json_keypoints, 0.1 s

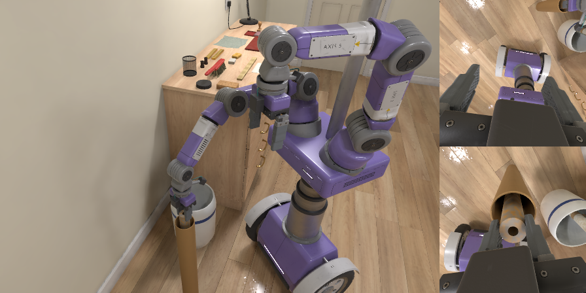R 580 -69 685, 0 0 -100, 36 -93 0, 36. L 420 170 1170, 0 0 -100, 0 -100 0, 94. Camera 799 687 1604, -35 -72 -60, -90 43 1
{"right": {"points": [580.4, -69.1, 804.8, 570.2, -42.7, 684.9, 590.3, -95.0, 684.8]}, "left": {"points": [420.5, 169.9, 1289.6, 420.4, 112.9, 1169.6, 420.5, 226.9, 1169.6]}}

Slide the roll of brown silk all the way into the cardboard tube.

{"right": {"points": [580.2, -69.1, 793.8, 571.9, -47.4, 673.9, 588.5, -90.3, 673.8]}, "left": {"points": [420.0, 170.0, 1289.7, 420.0, 113.0, 1169.7, 420.0, 227.0, 1169.7]}}
